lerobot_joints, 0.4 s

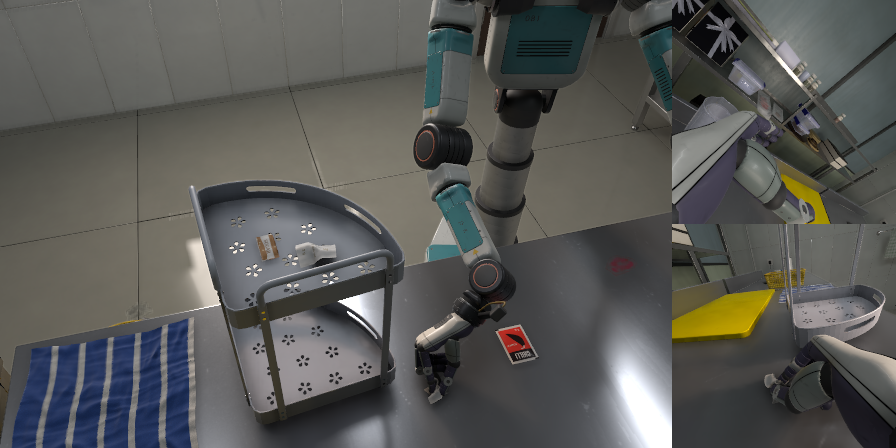R joints 40 7 -30 47 -32 -62 140, 708 -249 13, 70 2 -71, 2 -100 0, 0, tips 18 40 123, 17 56 121, 6 35 84, -8 30 75, -17 31 67. L joints 41 19 5 119 44 -75 85, 579 169 518, 45 -89 -8, -89 -45 6, 93, tips 15 10 122, 21 -103 119, 4 -105 123, -13 -106 119, -28 -101 98. Torso joints 524. Camera 1268 -381 1003, -70 -5 -71, -5 100 -3
{"right_j1.pos": 39.9, "right_j2.pos": 7.0, "right_j3.pos": -29.8, "right_j4.pos": 47.3, "right_j5.pos": -31.6, "right_j6.pos": -62.1, "right_j7.pos": 139.8, "right_grip.pos": 0, "right_thumb_x.pos": 17.8, "right_thumb_y.pos": 40.5, "right_thumb_z.pos": 122.8, "right_index_x.pos": 16.7, "right_index_y.pos": 55.7, "right_index_z.pos": 120.9, "right_middle_x.pos": 6.1, "right_middle_y.pos": 35.2, "right_middle_z.pos": 84.5, "right_ring_x.pos": -8.3, "right_ring_y.pos": 30.5, "right_ring_z.pos": 75.1, "right_little_x.pos": -17.2, "right_little_y.pos": 31.3, "right_little_z.pos": 66.9, "left_j1.pos": 41.4, "left_j2.pos": 19.0, "left_j3.pos": 4.8, "left_j4.pos": 118.6, "left_j5.pos": 44.5, "left_j6.pos": -74.7, "left_j7.pos": 85.3, "left_grip.pos": 100, "left_thumb_x.pos": 15.0, "left_thumb_y.pos": 9.7, "left_thumb_z.pos": 122.0, "left_index_x.pos": 21.3, "left_index_y.pos": -103.4, "left_index_z.pos": 119.1, "left_middle_x.pos": 4.0, "left_middle_y.pos": -104.9, "left_middle_z.pos": 122.9, "left_ring_x.pos": -12.6, "left_ring_y.pos": -105.6, "left_ring_z.pos": 119.4, "left_little_x.pos": -28.4, "left_little_y.pos": -101.5, "left_little_z.pos": 98.4, "t1.pos": 523.8}

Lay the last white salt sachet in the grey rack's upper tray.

{"right_j1.pos": 39.3, "right_j2.pos": 7.9, "right_j3.pos": -28.8, "right_j4.pos": 51.9, "right_j5.pos": -30.5, "right_j6.pos": -65.1, "right_j7.pos": 136.7, "right_grip.pos": 0, "right_thumb_x.pos": 17.7, "right_thumb_y.pos": 64.5, "right_thumb_z.pos": 110.8, "right_index_x.pos": 20.7, "right_index_y.pos": 34.7, "right_index_z.pos": 111.9, "right_middle_x.pos": 6.5, "right_middle_y.pos": 33.0, "right_middle_z.pos": 79.9, "right_ring_x.pos": -8.1, "right_ring_y.pos": 28.9, "right_ring_z.pos": 69.0, "right_little_x.pos": -15.7, "right_little_y.pos": 29.7, "right_little_z.pos": 60.2, "left_j1.pos": 41.4, "left_j2.pos": 18.9, "left_j3.pos": 4.6, "left_j4.pos": 118.4, "left_j5.pos": 44.5, "left_j6.pos": -74.5, "left_j7.pos": 85.1, "left_grip.pos": 100, "left_thumb_x.pos": 15.0, "left_thumb_y.pos": 9.7, "left_thumb_z.pos": 122.0, "left_index_x.pos": 21.3, "left_index_y.pos": -103.4, "left_index_z.pos": 119.1, "left_middle_x.pos": 4.0, "left_middle_y.pos": -104.9, "left_middle_z.pos": 122.9, "left_ring_x.pos": -12.6, "left_ring_y.pos": -105.6, "left_ring_z.pos": 119.4, "left_little_x.pos": -28.4, "left_little_y.pos": -101.5, "left_little_z.pos": 98.4, "t1.pos": 523.8}
